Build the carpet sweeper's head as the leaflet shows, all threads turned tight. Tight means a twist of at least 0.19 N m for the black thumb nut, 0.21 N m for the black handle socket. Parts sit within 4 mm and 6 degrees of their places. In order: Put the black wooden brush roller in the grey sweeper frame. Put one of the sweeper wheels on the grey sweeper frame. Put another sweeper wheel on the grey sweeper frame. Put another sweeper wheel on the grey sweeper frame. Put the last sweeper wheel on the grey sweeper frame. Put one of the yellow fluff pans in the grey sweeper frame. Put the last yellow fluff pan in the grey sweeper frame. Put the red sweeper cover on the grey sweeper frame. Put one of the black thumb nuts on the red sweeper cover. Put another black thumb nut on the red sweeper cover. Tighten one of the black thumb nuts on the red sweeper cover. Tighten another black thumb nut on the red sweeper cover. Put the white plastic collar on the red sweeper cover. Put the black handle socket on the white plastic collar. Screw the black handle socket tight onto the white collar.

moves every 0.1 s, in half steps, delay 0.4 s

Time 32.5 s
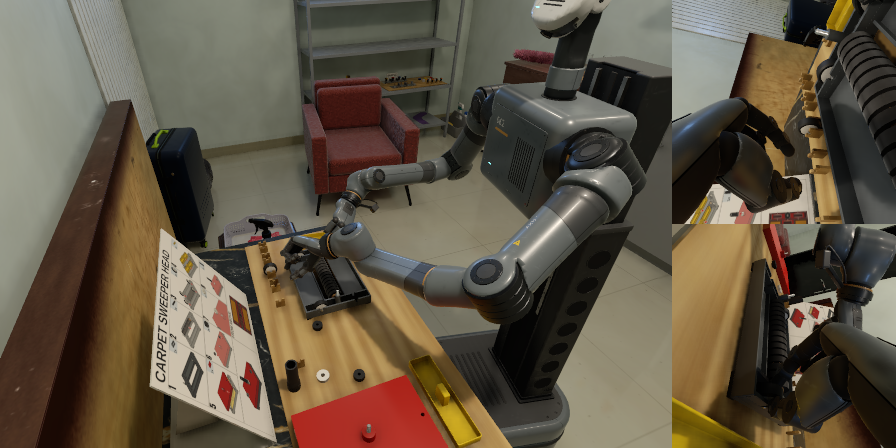C534 R490671483438575478502473404003t516531623i524556624m506545563r486543556e599640550 L460662448437575479554523419012t516474623i525433625m506457574r487459566e558610375

L490500508
hold
hold
hold
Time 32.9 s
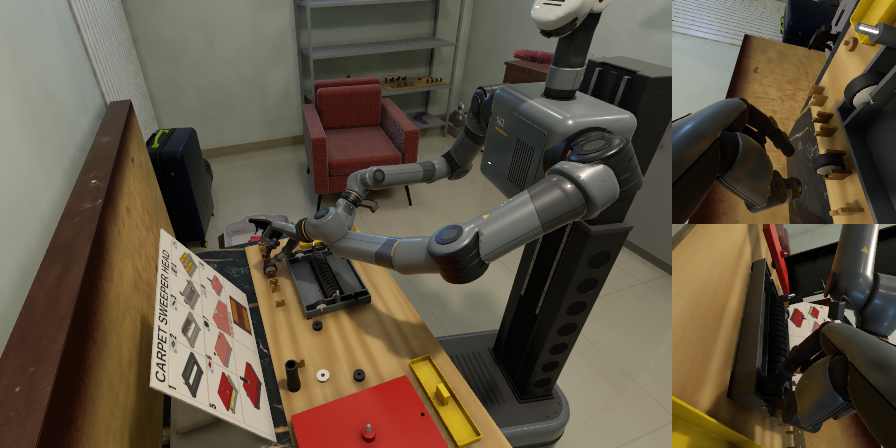C534 R490671483438575477502473404003t516531623i524556624m506545563r486543556e599640550 L449662461437575479553521418012t516474623i525433625m506457574r487459566e552608389

Rt502506499i500494498 L500512500
R500498500t499500500i500499500 L500524500
Rt500499500i500501500 L502528500
Rt500499500i500502500 L502526500500498500500
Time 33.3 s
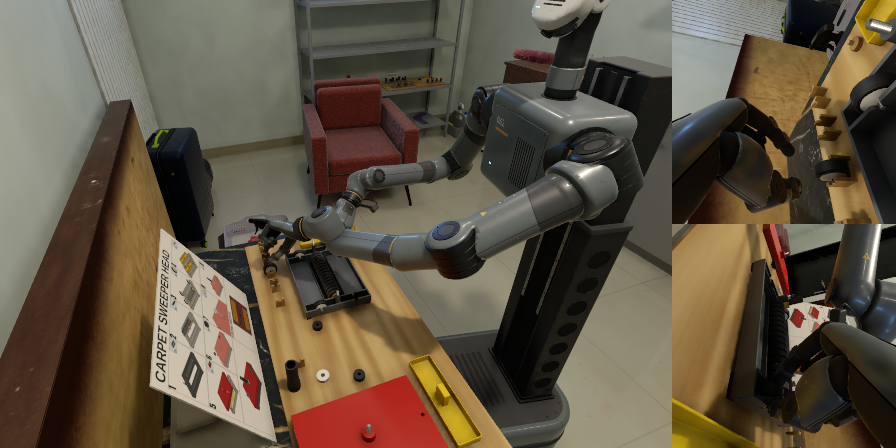C534 R490671482438575477503473404003t516531623i524556624m506545563r486543556e598640550 L447662462437575479553522418012t516474623i525433625m506457574r487459566e552608392

R500498500t500498500i500502500 L500522500
R500492500t500498500i500503500 L500518500t501498500i500503500
R500482500t501496500i501507500m500499504r500498504 L500514498t500496500i499505500
R502472502500500498500t501498500i501507500m500500506r500499505 L500510498i499505500
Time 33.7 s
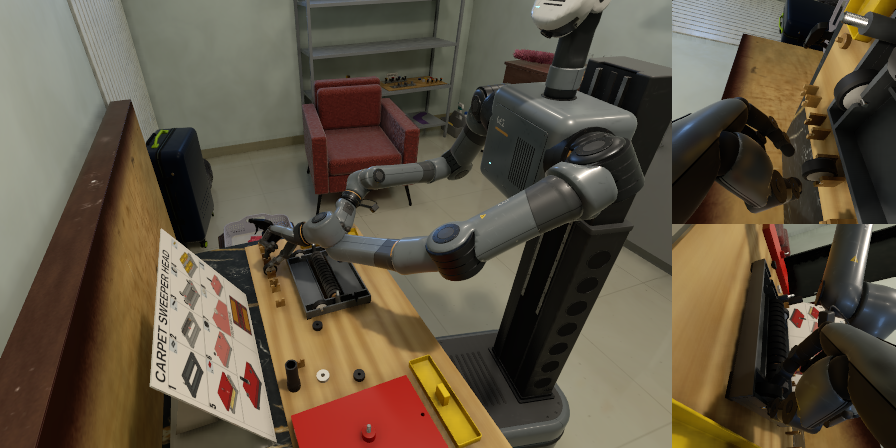C534 R490671482438575477503473404006t516529624i524558625m506545563r486543556e598640550 L447668462437575479553522418012t516474623i525433625m506457574r487459566e553612394

R499472514504502493500m500501507r500499505 Lt500496501i499506500
R496478532507502483500m500500506r500499506 Li499506500
R490486559512504470500m500499505 Lt500496500i499506500
R486494581518506461500i500501500r500499504 Lt501498499i500502499
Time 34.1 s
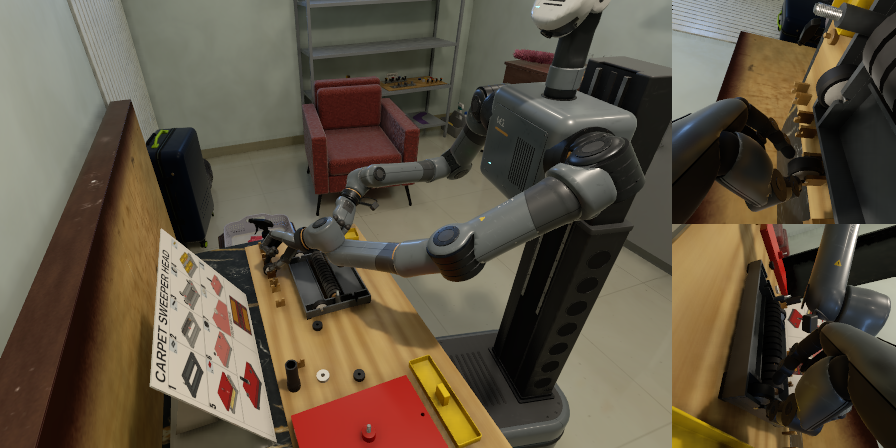C534 R490667483438575477502473404012t517526624i525564625m506544567r487542559e598640551 L447671462437575478554522419007t517471623i525437625m506457574r487459566e554614396

R488496569515506466500m500500502 Lt501493498i500506497m500500499r500500499
R493496544511504478500 Lt501488496i499511495m500500497r500500497
R499498518 Lt502486496i499513495
Lm500500497r500500497
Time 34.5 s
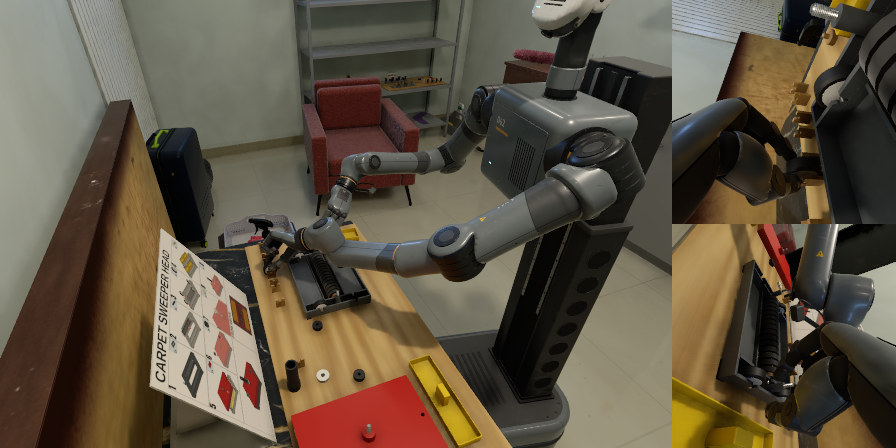C534 R489665495454588487495482402013t517526624i525566625m506544574r487541565e591635557 L447671462437575478554522418003t516469624i525441626m506457574r487459566e554614396

Lm500500497r500500497
Lm500500497
R500504500 L500498500m500500497r500500497
R502514498500502500500 L500488500
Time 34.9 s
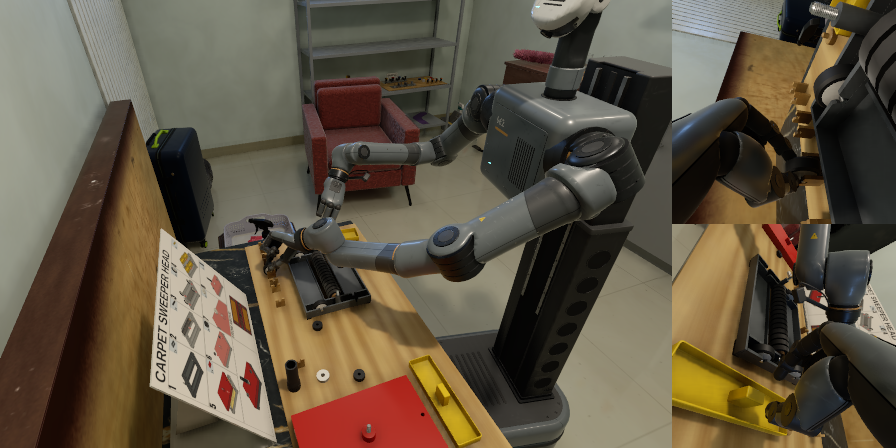C534 R488664501463592491492488401013t517526624i525567625m506544575r487540566e587632559 L447671462437575478554522418001t516467623i524442625m506456571r487459563e554614396

R504524499 L502472498m500500497r500499497
R504526499500502500500e510512490 L516446491
R502524498500502500500 L536430481m500500497r500499498
R502520498 L568444464e511468402
R502518498t500503500i500498500 L595468451e531482392
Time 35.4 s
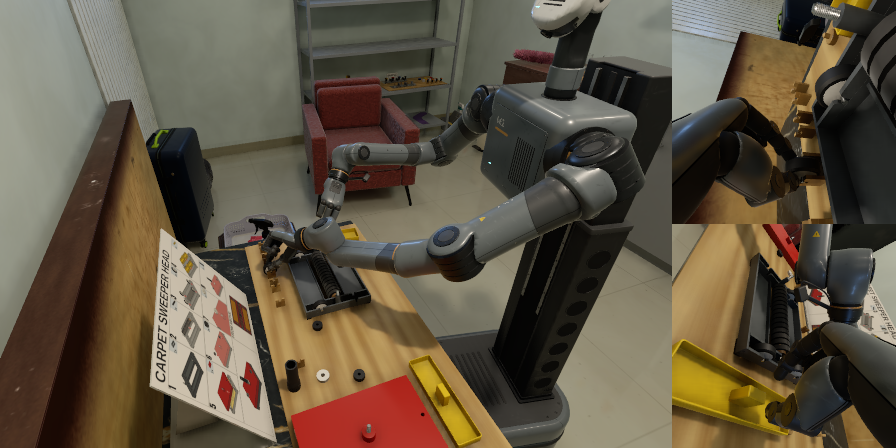C534 R488666500463592492491487401013t517526624i525567625m506544575r487540566e588632558 L447669462437575478554522418001t516467623i524442625m506456567r487459559e554613394

R500514500t500505500i500496500 L609488442m500499499r500499499e549496393
R500510500t500505500i500496500 L614496441502500498500e560500402
Rt500505500i500496500 L615500441e569498408
Rt500504500i500496500 L617502442e574496415
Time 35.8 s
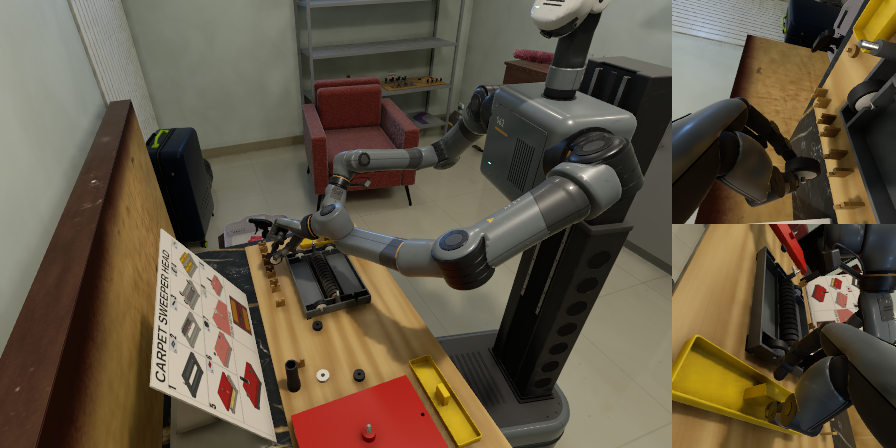C534 R489671501463592492490487401013t517526624i525567625m506544575r487540566e590634557 L458657456437574479553522418001t516467623i524442625m506456564r487458557e556607375

Rt500504500i500496500 L615502441500502500500
Rt500504500i500495500 L611504442
Rt500502499i500498499 L591512453500500498500
Rt501506498i500494498m500500499r500500499 L568524466
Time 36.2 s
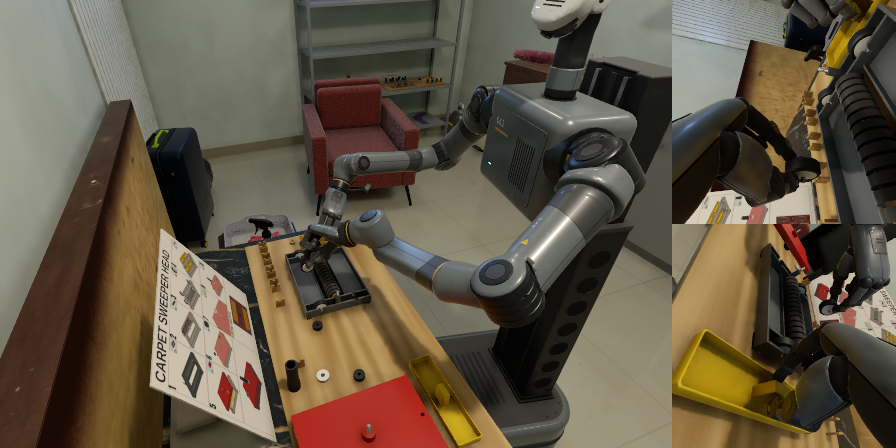C534 R489673500463592492490487401005t517532624i525562625m506544575r487540566e590635557 L482656444437575480553523418002t516467623i524442625m506455563r486457556e570606355

Rt501511496i499490496m500500497r500500497 L538530481
Rt502513496i499488496 L514528493
Rm500500497r500500497 L502518498
Rm500500497r500500497
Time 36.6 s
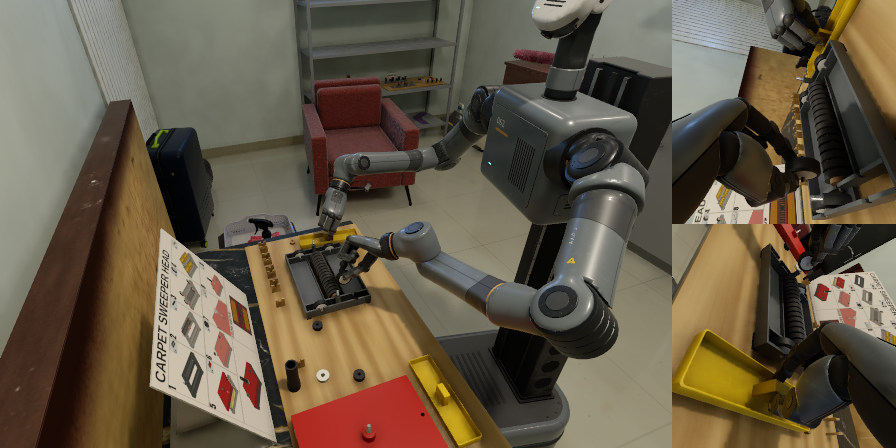C534 R489673500463592492490487401002t517533624i525560625m506544575r487540566e590635557 L502657434437575481552523418002t516467623i524442625m506455563r486457556e583606345

Rm500500497
Rm500500497r500500497
L500502500
Ri499488495m500500497r500501497 L500512500502498500500e502504502
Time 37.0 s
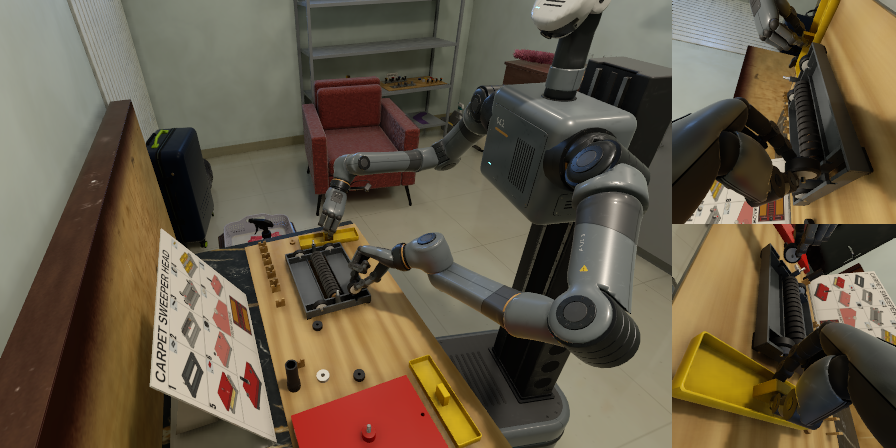C534 R489673500463592492490487401000t516535623i525559625m506544571r487540563e590635557 L507663431437575480553523418002t516467623i524442625m506455563r486457556e588608343

L502522498504496501500e505514505
Rm500500497r500501498 L502526498504496501500e507518505
L500524498504496501500
L498520498
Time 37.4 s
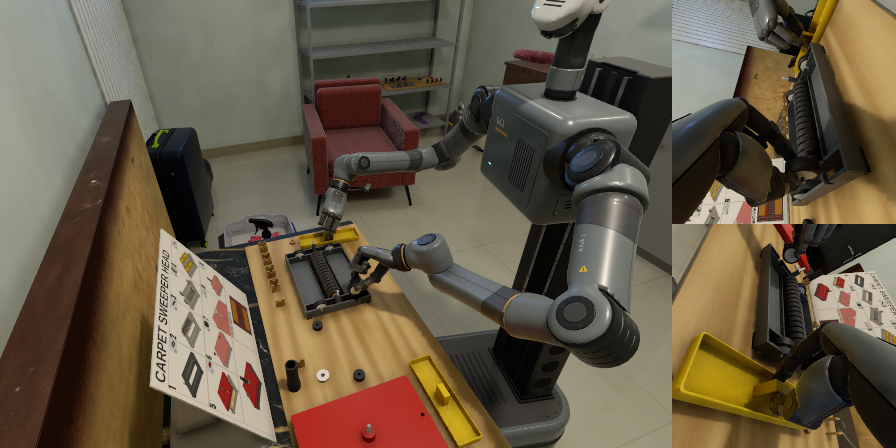C534 R489673500463592492490487401000t516535623i525559625m506544567r487541559e590634557 L507664431437575480553523419002t516467623i524442625m506455563r486457556e588608344

Ri499489496m500501499r500501499 L500516500
L500512500
L500508498
L502504498
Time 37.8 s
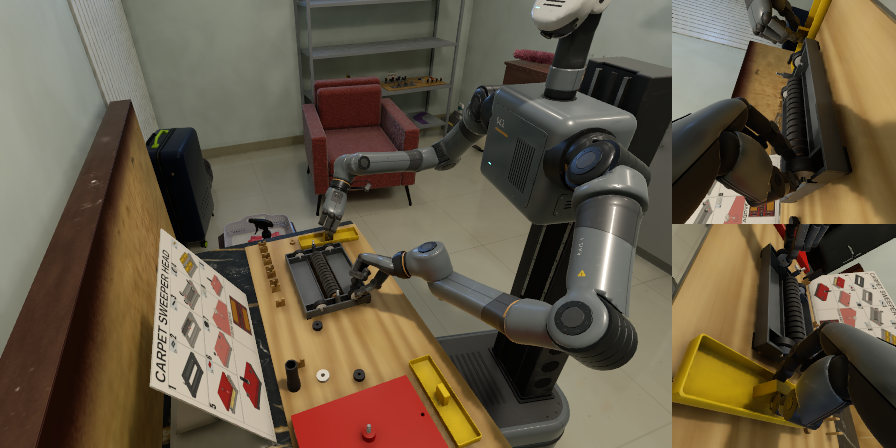C534 R489673500463592492490487401000t516535623i525558624m506544564r487542557e590635557 L507669431437575481555526421001t516467623i524442625m506455563r486457556e590612345

L502502498t504487496i499513495
hold
hold
R500488500 L500498500t502494499i500507498
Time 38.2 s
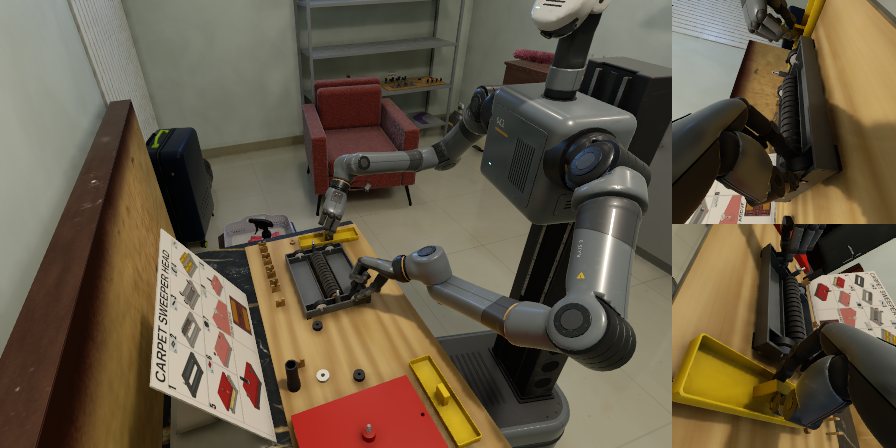C534 R489673500463592492490487401001t516535623i525559624m506545564r486543556e590635557 L507671431437575481555526421001t516467623i524442625m506455563r486457556e590613345

R500470498500504500500 Lt499500500i500501500
R505442485500514500500 Lt500501500i500499500
R510422469500528500500 Lt500501500i500499500
R516418448500548500500e514524472 L502496500t500502500i500498500
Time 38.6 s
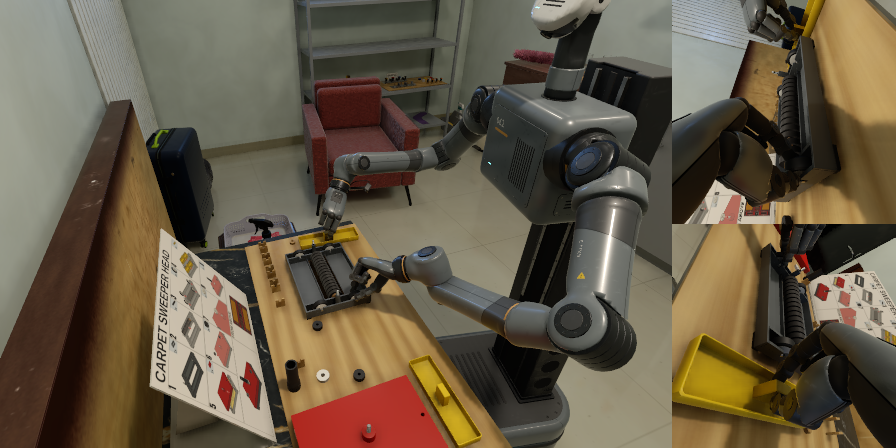C534 R489673500463592492490487401001t516535623i525559624m506545564r486543556e590634557 L507671431437575481555525421002t516467623i525442625m506455563r486457556e590613345

R520430430498562500500e514542440 L502492500t500503500i500497500
R519456424498570502500e513552415 L500484500t501505500i501494500m500501504r500501504
R519480422500574502500e510552396 L498474500t501500500i500498500m500501507r500501505
R519494422500574502500t504512496 L500462500t501503500i501496500m500501508r500501505
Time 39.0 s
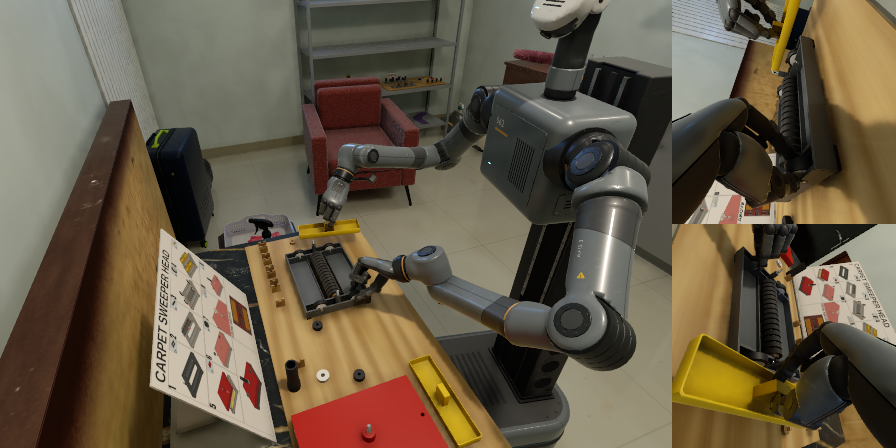C534 R490660496462592498475488404001t516535623i525559624m506545564r486543556e590634557 L507671431437575480555525421004t516469624i525440625m506455563r486457556e590613345

R520498420498572502500 L499458496m500500506r500501505
R522502421498572500500e471516409 L492472478507494497500m500500504r500501505
R520508420500572500500e441498437 L484488456514486492500r500501504
R516530428500568502500e432488452 L475498420525474487500m500500502
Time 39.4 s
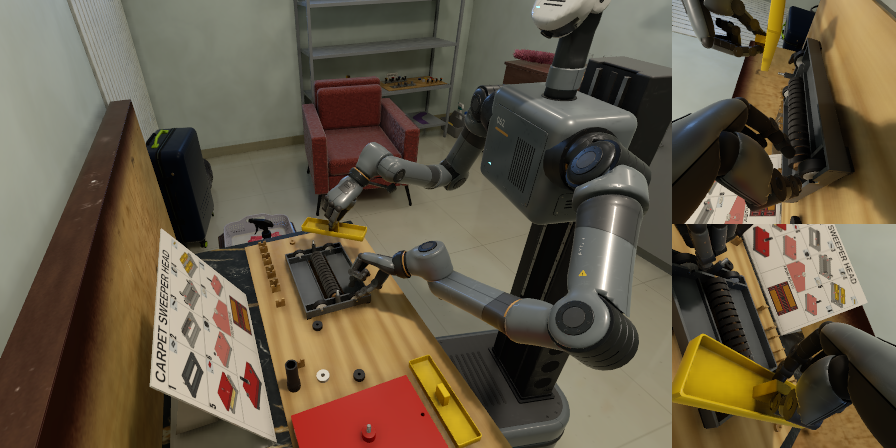C534 R495652479467593518426486435001t516535623i525559624m506545564r486543556e593647534 L507665431437575481555526421009t516472624i525436625m506457570r487458561e590610344

R514546438500560502500e442484454 L469498386536462481500
R510544457500542500500e465490462 L476498371543456478500
R507530477500522500500 L488496373545454478500
R504516491 L505498383545454476500
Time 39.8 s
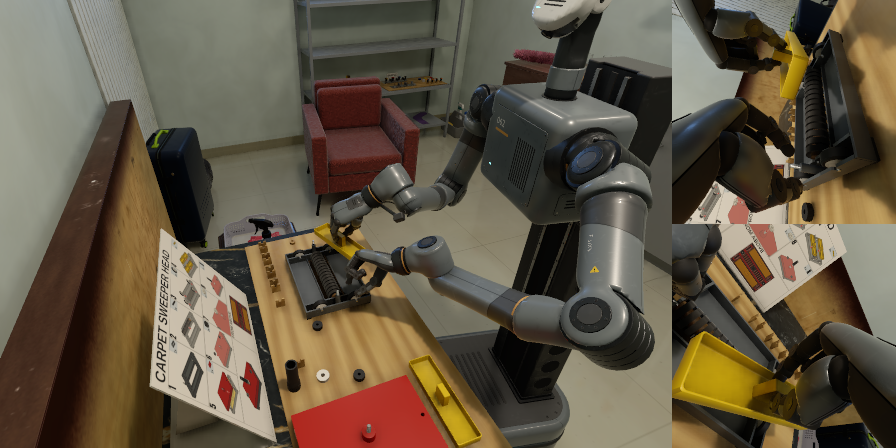C534 R500654463480593531403485481001t516535623i525559624m506545564r486543556e584648518 L504661421444581482565530430012t517474624i525433625m506457574r487460566e594605340

L519498392545454476500e553446478
R500500500498500500500 L534498401543452476500
L549500406543452476500
L566500415545452476500
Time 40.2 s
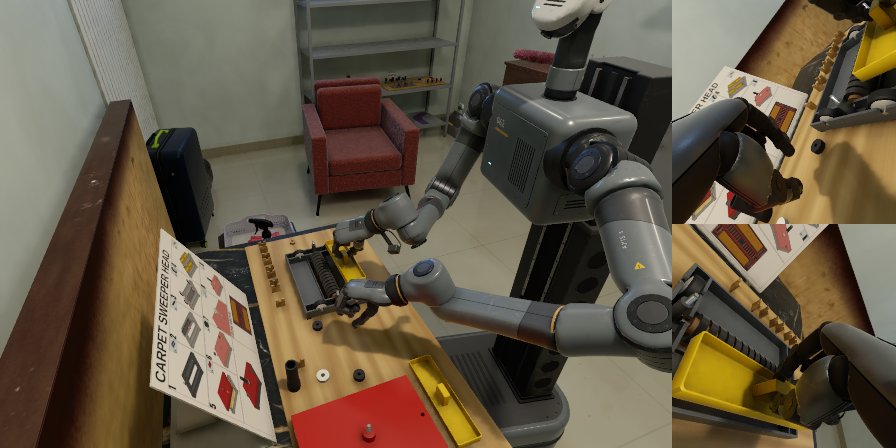C534 R501662457487593535401485501001t516535623i525559624m506545564r486543556e579646512 L502661395463593496588534467013t517474624i525433625m506457575r487460566e606596333

L575500427543456478500
L567500448532466484500
L553500470523476488500
L543502478518482489500
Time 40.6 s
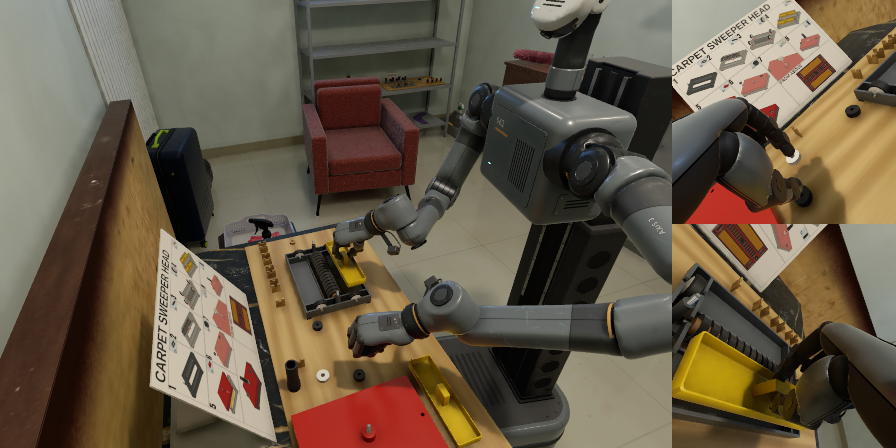C534 R501662457487593534401485502001t516535623i525559624m506545564r486543556e579646512 L513661375478596519597521510013t517474624i525433625m506457575r487460566e619582330

L541502479518482491500
L543500478516482491500e502448511
L540500483514486492500e496450511
L531502490511490494500
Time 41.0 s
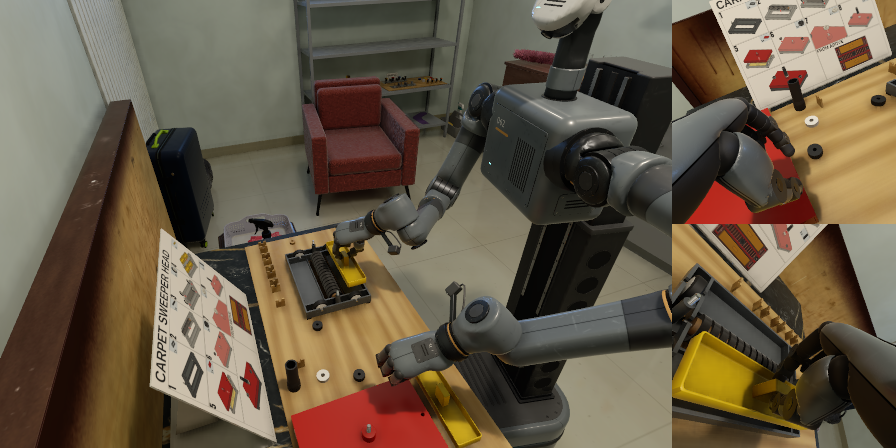C534 R501662457487593534401485502001t516535623i525559624m506545564r486543556e579646512 L526661367482593534594506533013t517474624i525433625m506457575r487460566e626570331

L525508499509492494500
L523506498509494496500
L524500492509492496500
L525500489507492495500e538510501
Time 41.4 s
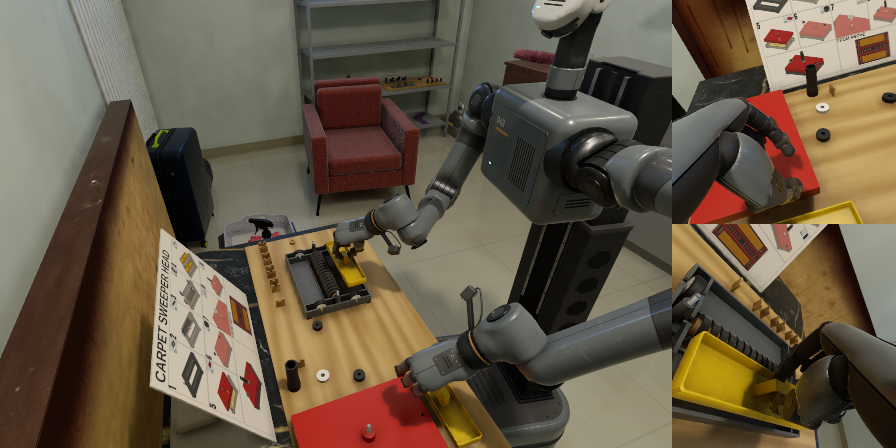C534 R501662457487593534401485502001t516535623i525559624m506545564r486543556e579646512 L533661363483590541590498543013t517474624i525433625m506457575r487460566e627560333

L524500492507492497500e540510502
L522500494507492497500e540516504
L522504492507492495500e542518504
L522504494507492497500e540522506
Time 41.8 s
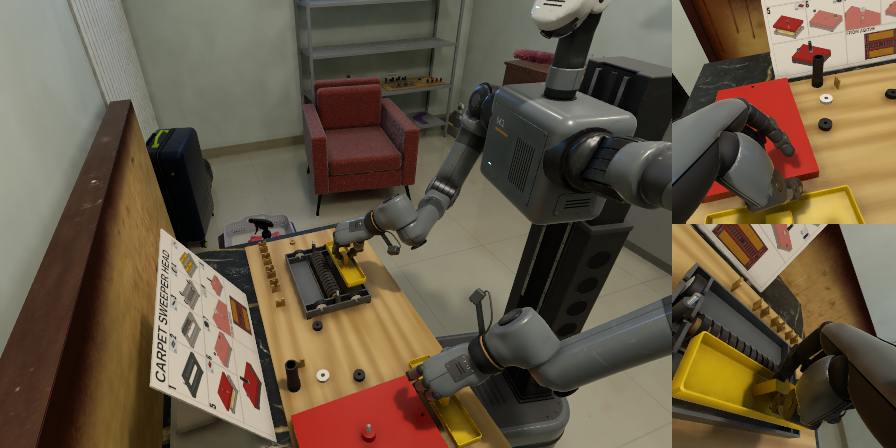C534 R501662457487593534401485502001t516535623i525559624m506545564r486543556e579646512 L538662362484588545588492547013t517474624i525433625m506457575r487460566e631561333

L525506495507494497500e544518507
L529516496507492495500e535522507
L525520497507492495500
hold
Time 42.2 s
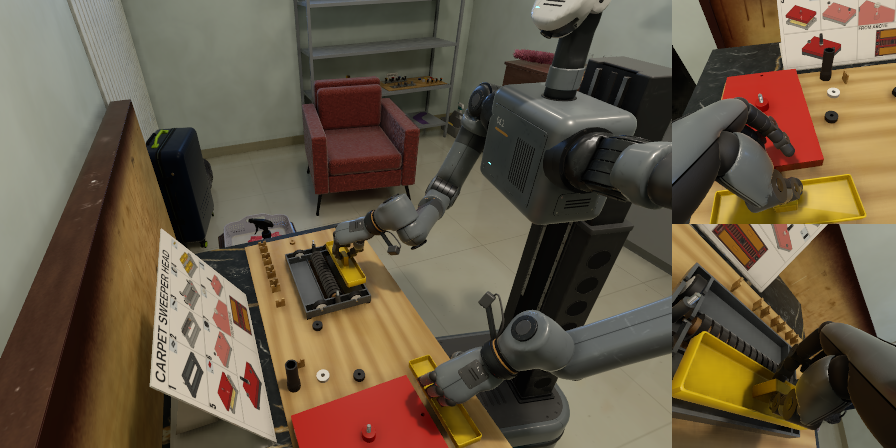C534 R501662457487593534401485502001t516535623i525559624m506545564r486543556e579646512 L543662361483586549585487552013t517474624i525433625m506457575r487460566e641565334

L502502498
L500500500
hold
hold
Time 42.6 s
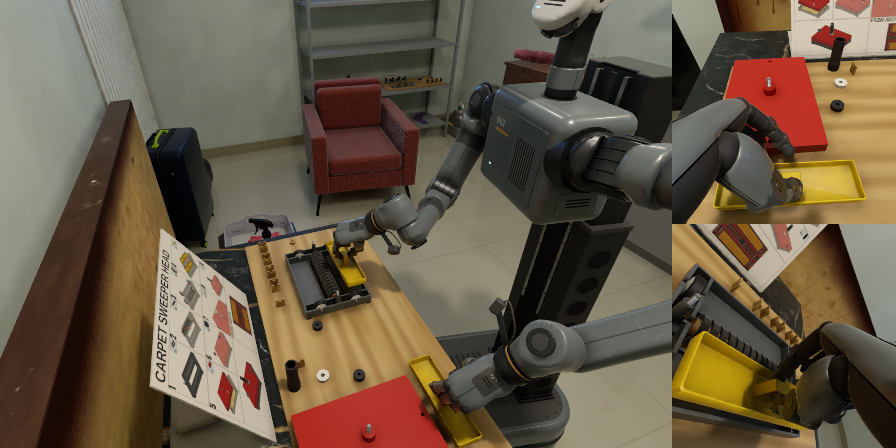C534 R501662457487593534401485502001t516535623i525559624m506545564r486543556e579646512 L548665360483584552582482555013t517474624i525433625m506457575r487460566e646568335

Le512512502
Le524522505
Le523528507
Le525534509
Le531540510
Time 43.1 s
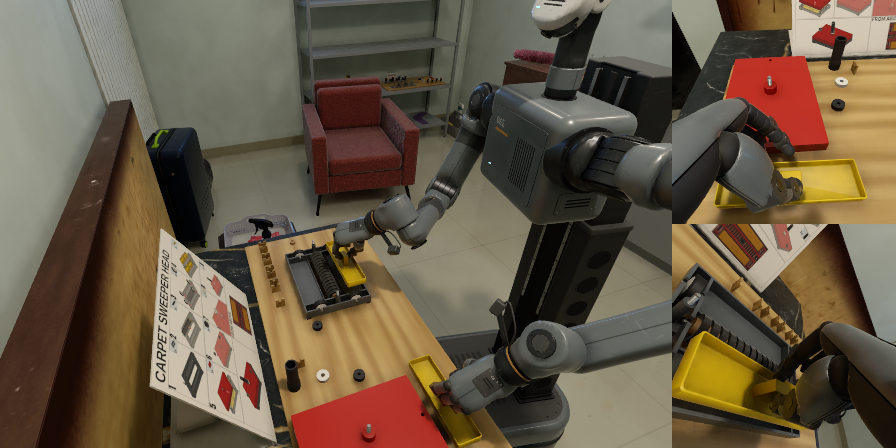C534 R501662457487593534401485502001t516535623i525559624m506545564r486543556e579646512 L548665360483584552582482555013t517474624i525433625m506457575r487460566e648569335

Le532546514
Le535554519
Le536560523
Le535574531
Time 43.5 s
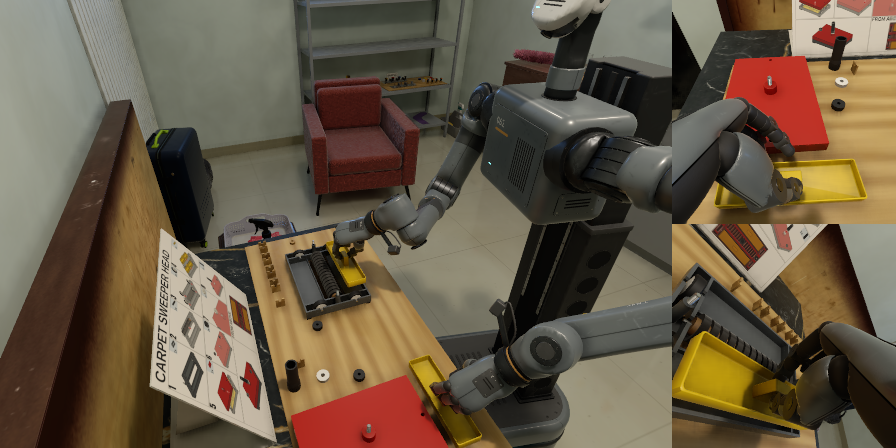C534 R501662457487593534401485502001t516535623i525559624m506545564r486543556e579646512 L548665360483584552582482555013t517474624i525433625m506457575r487460566e653576337

Le533582539
Le530586547
Le522590553
Le516594562
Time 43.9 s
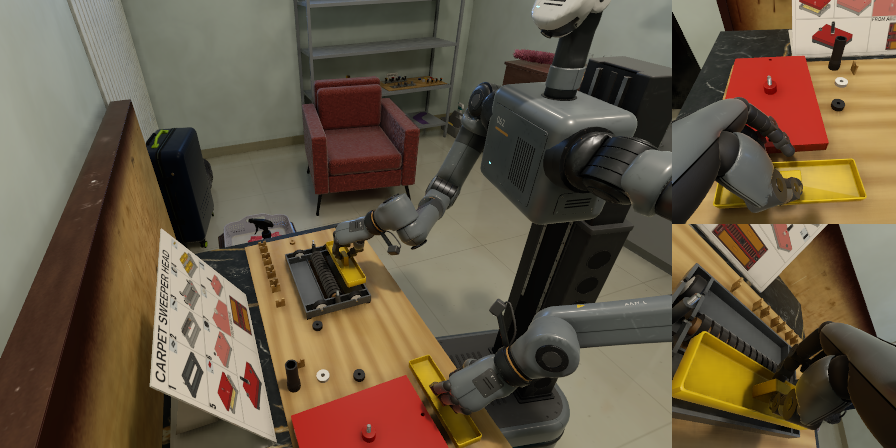C534 R501662457487593534401485502001t516535623i525559624m506545564r486543556e579646512 L548665360483584552582483555013t517474624i525433625m506457575r487460566e661589342

Le507594569
L500500502e496594575
Le486592581
Rt504512497i499488495 Le475586587
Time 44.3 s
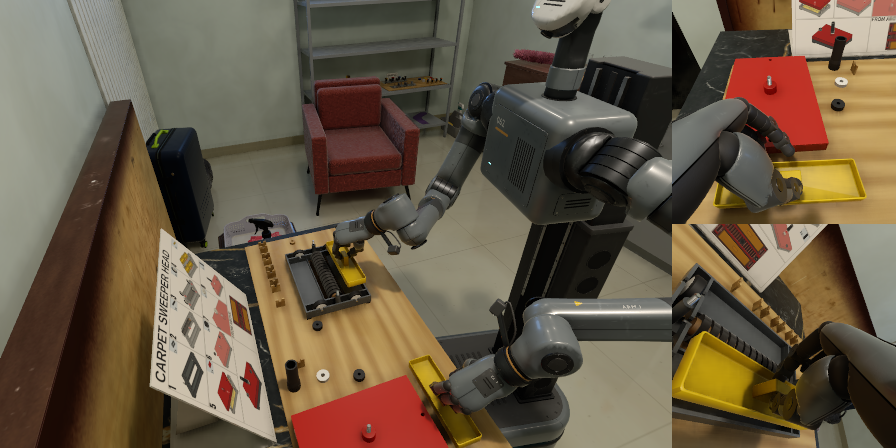C534 R501662457487593534401485502001t516535623i525559624m506545564r486543556e579646512 L548665360483584552582483555013t517474624i525433625m506457575r487460566e666609354

Le474564570
hold
L500500500
hold
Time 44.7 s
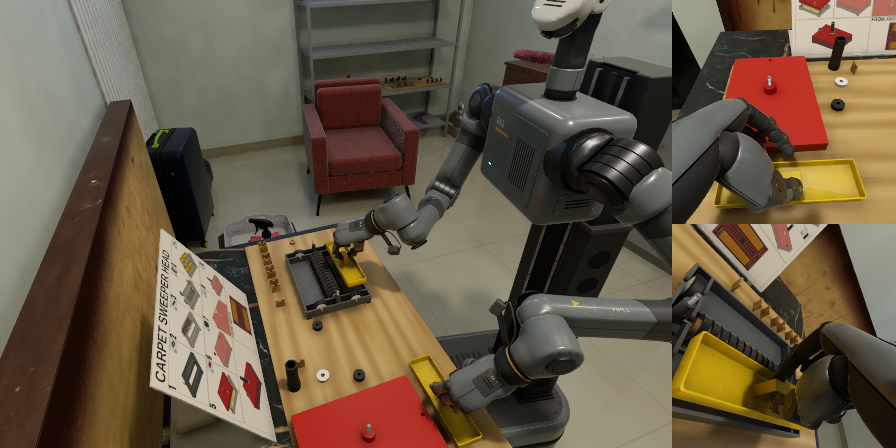C534 R501662457487593534401485502001t516535623i525559624m506545564r486543556e579646512 L548665360483584552582483555013t517474624i525433625m506457575r487460566e664629372

hold
R495508503495498495500 L500512500
R491518502490496490500e493498513 L500524498
R494522501e488496518 L500528498
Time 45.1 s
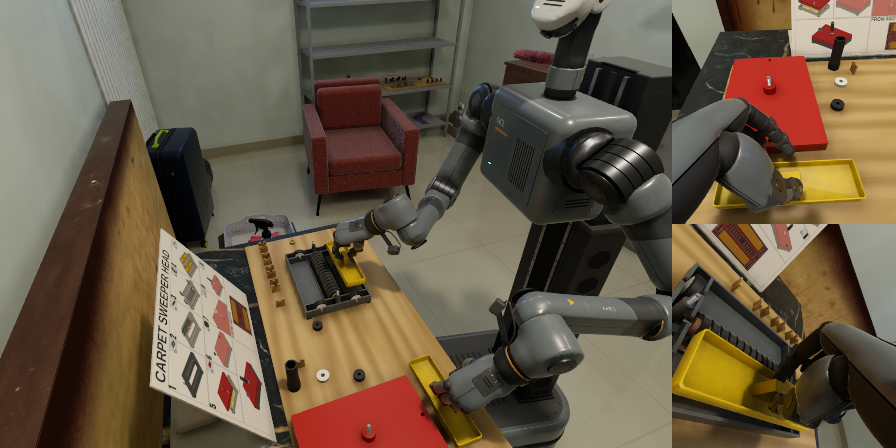C534 R501662457487593534401485502001t517534624i525559624m506545564r486543556e579646512 L548665360483584552582483555013t517474624i525433625m506457575r487460566e662632376

R496522501e488496518 L500526500
R497514504e490494518 L500522500
R498506508e489494516 L500518500t500497500i500504500
R499504504504500501500e492496509 L500514500t500495500i499506500
